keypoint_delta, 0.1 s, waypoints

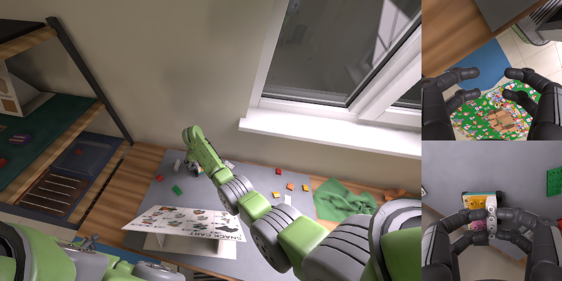R -76 777 438, 0 100 1, -87 0 -49, 10, tips 18 -13 130, 18 13 130, -18 13 130, -18 -13 130. L -461 776 19, 0 100 0, 69 0 -72, 34, tips 19 25 131, 18 -25 131, -18 -24 130, -18 24 130. Base. Camera 886, 0 79 61, 100 0 0

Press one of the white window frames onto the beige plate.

R500503500491500495509500505t500505498i500493496m500494497r500509495 L500500500504500497498500504t500500500i500500500m500500499r500500499 B500500500
